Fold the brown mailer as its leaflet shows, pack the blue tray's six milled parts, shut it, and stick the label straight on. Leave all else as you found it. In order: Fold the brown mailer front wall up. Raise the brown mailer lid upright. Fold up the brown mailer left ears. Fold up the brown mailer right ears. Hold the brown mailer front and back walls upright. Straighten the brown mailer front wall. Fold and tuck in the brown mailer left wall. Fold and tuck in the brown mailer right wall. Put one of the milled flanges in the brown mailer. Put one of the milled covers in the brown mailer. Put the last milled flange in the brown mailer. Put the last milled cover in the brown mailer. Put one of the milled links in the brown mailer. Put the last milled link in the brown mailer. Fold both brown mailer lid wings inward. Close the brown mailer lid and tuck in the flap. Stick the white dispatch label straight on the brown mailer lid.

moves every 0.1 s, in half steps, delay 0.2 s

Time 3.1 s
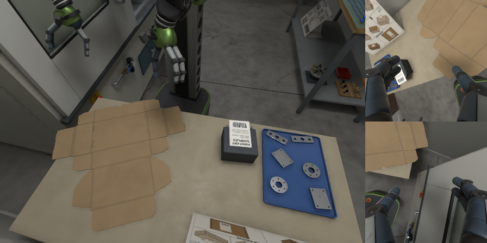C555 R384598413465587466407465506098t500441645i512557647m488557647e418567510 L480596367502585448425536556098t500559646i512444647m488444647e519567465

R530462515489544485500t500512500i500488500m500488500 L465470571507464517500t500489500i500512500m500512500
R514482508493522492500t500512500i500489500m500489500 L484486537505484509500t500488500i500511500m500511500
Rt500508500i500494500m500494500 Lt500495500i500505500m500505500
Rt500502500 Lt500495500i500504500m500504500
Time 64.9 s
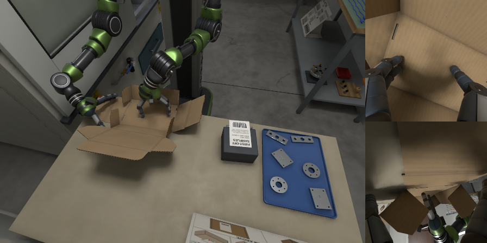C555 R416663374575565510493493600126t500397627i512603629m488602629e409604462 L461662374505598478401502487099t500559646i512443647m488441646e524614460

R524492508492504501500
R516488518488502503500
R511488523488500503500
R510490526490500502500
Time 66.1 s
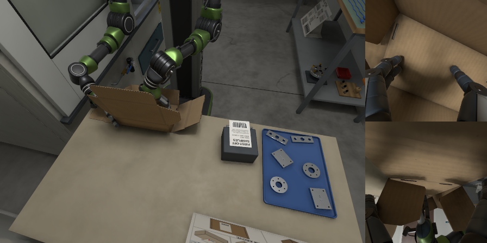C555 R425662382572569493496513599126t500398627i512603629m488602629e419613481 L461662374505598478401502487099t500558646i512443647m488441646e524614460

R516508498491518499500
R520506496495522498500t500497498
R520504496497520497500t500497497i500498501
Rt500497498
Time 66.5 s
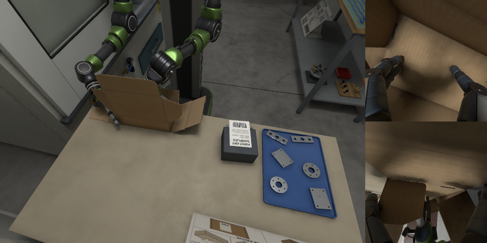C555 R426663381571568484504519598126t500400629i512604628m488602629e421614486 L461662374505598478401502487099t500558646i512443647m488441646e524614460

R506502500499506498500
hold
Rt500501501
Rt500502501
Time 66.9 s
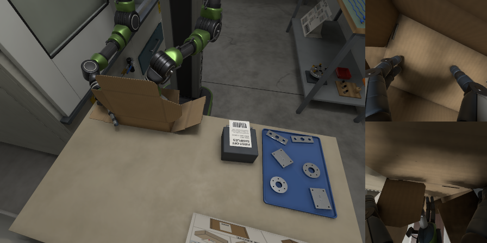C555 R428664381571567476514520597126t500395625i512602629m488602629e423615490 L461662374505598478401502487099t500558646i512443647m488441646e524614460

R506498500504500499500t500502502m500490506
R506490500510500494500m500487508
R508482499515500488500t500505504i500497502m500499500
R507478497516502485500t500507506i500497503m500504498
R506478498516504485500t500508506i500496503m500504498
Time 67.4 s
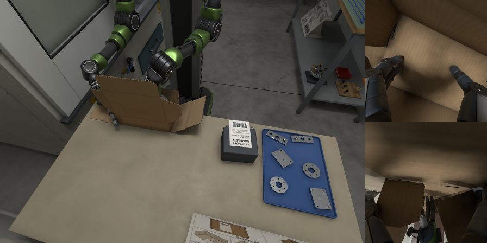C555 R428663381573566479513517598126t500395625i512601629m488595633e422615489 L461662374505598478401502488099t500558646i512443647m488441646e524614460

R500478500514508486500t500505503m500500501
R494480502511508489500t500502501m500495503
R491486504i500498501m500493505
R491494504t500501501i500498501m500493504
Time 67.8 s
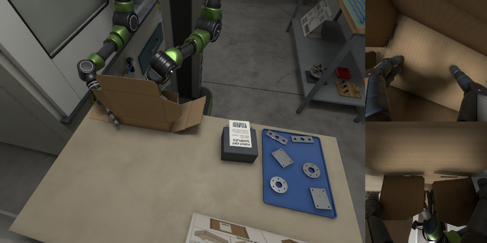C555 R429660381578561482517508598126t500402630i512597633m488601630e422615487 L461662374505598478401502488099t500558646i512443647m488441646e524614460

Rt500504503i500497502m500496503
Ri500498501m500498501
Rt500504503i500498501
Rm500498501
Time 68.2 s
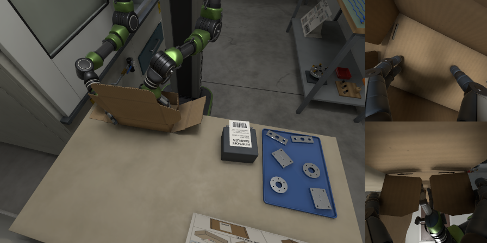C555 R427658382579559482519505598126t500403631i512594634m488595634e421615487 L461662374505598478401502488099t500558646i512443647m488441646e524614460

Rm500497502
Ri500499501
hold
R500502500i500499500
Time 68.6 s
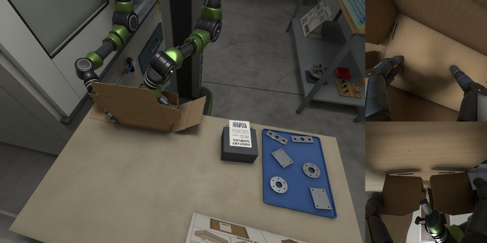C555 R427658382579559482519505598126t500405632i512592635m488594634e421615488 L461662374505598478401502488099t500558646i512443647m488441646e524614460

hold
Rt500504502i500498500m500496502
R503500501
Ri500499501m500496502
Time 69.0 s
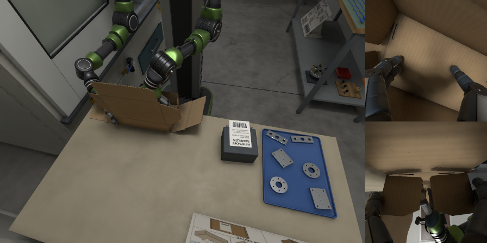C555 R427658382579559482519505598126t500405633i512591636m488593634e421615487 L461662374505598478401502488099t500558646i512443647m488441646e524614460

Rt500505503i500497502m500495503
Rt500506504i500496503m500494504
Rt500507504i500496502m500493504
Rt500507504i500496502m500493504
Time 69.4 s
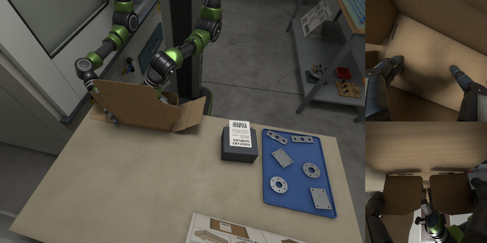C555 R427658382579559482519505598126t500408634i512588637m488591635e421615488 L461662374505598478401502488099t500558646i512443647m488441646e524614460

Rt500507504i500495502m500493504
Ri500495503m500493504
R502502499t500507504i500494503m500493504
Ri500494503m500493504
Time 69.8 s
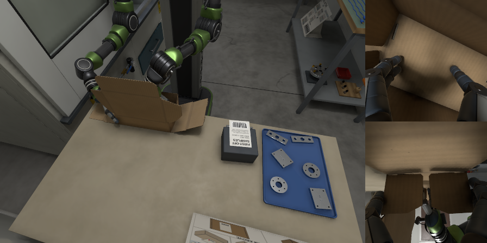C555 R427658382579559482519505598126t500410635i512586638m488589636e421615488 L461662374505598478401502488099t500558646i512443647m488441646e524614460

Rt500508504i500493503m500493504
Rt500508504i500492504m500492504
Ri500491504
Rt500507504i500490505
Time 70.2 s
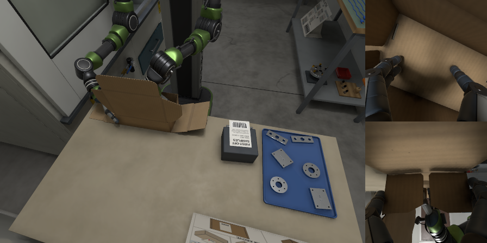C555 R427658382579559482519505598126t500412636i512585639m488588637e421615487 L461662374505597478401502488099t500558646i512443647m488441646e524614460

Rt500507504i500489505
Rt500508505i500489505m500493504
Rt500509505i500488505m500492504
Rt500510505i500486506
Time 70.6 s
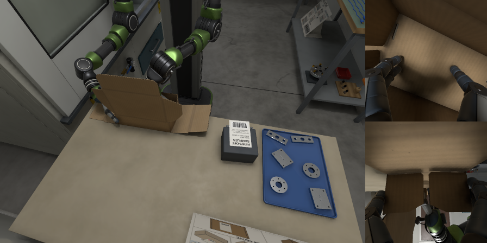C555 R427658382579559482519505598126t500412637i512584640m488586638e421615487 L461662374505597478401502488099t500558646i512443647m488441646e524614460

Rt500511505i500485506m500491504
Rt500511506i500484507m500491505
Rm500492504
Rt500511506i500483507
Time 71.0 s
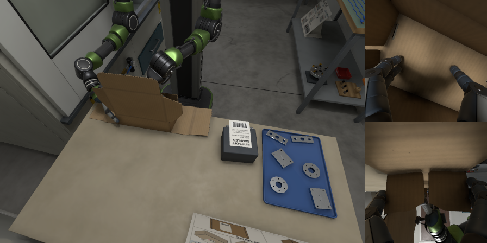C555 R427658382579559482519505598126t500414638i512583640m488584639e421615487 L461662374505597478401502488099t500558646i512443647m488441646e524614460

R504504499t500512506i500481507m500491504
Ri500480507
hold
Rm500492504
Ri500479507
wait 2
L506494504t500492501i500508500m500510501
L506470504t500480500i500517500m500518501
Rt500511505i500478508m500493504 L507446502500502500500t500468498i500524499m500526500
Rt500516507i500483506m500485507 L509432501498504501500t500468494i500526497m500526497
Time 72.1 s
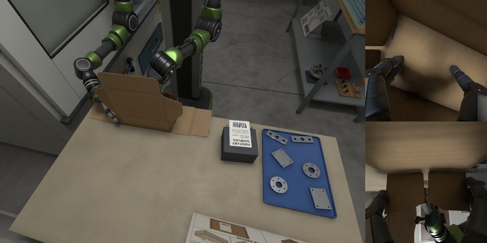C555 R426658382579559482519505598126t500414638i512581641m488584640e421615487 L461662374505598479401502487097t500558646i512444647m488443646e524614460

Rt500517507i500487505m500483508 L512432502498506501500t500470490i500528494m500528494
Rt500518508i500486505m500482508 L513434501498508501500t500503501i500501500m500501500
Rt500520508i500496502m500483507 L519436499498512501500i500495502m500495502
Rt500488496i500520493m500510496 L517454500498510501500
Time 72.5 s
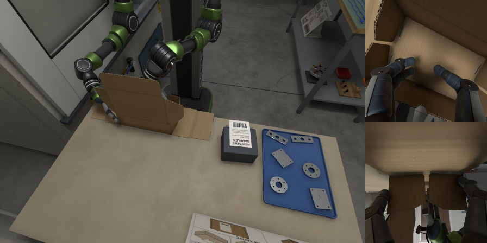C555 R427658382579559482519505598125t500427644i512563649m488575645e421615487 L463650375504597478401502490021t500516640i512478643m488478643e524614459

R501498502m500514495 Lt500505502
hold
hold
hold
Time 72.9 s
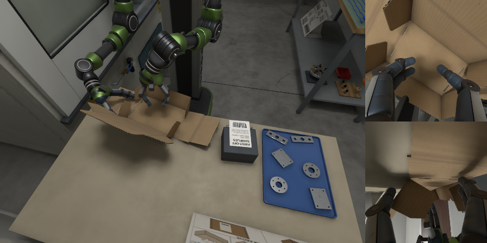C555 R427658382579559482519505598126t500421643i512577644m488578644e421615487 L465643374503597477400502495044t500531645i512470646m488470646e524614459

R486500503500498500500t500494496i500506496m500506496 L506504500500504500500t500506500i500494500m500494500
R470500505501496502500t500486490i500515490m500515490 L512510497500510500500t500514500i500485500m500486500
R458502504503494501500t500480486i500521487m500520486 L516516496502512499500t500522500i500478500m500478500
R460504501503490503500m500516489 L516516496502514499500t500522500i500477500m500477500
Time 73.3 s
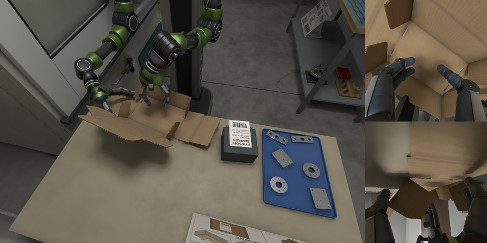C555 R425658382579559483518505598126t500415640i512584641m488584641e420614487 L466644374503597477400502497050t500534646i512467646m488467646e525614459

R463506499504488505500i500508494 L514516497502514499500i500485500
R471506497504486505500 L516516496500514500500
R474506495506486504500 L516516496500514500500
R478504494506486504500 L516518496502514499500
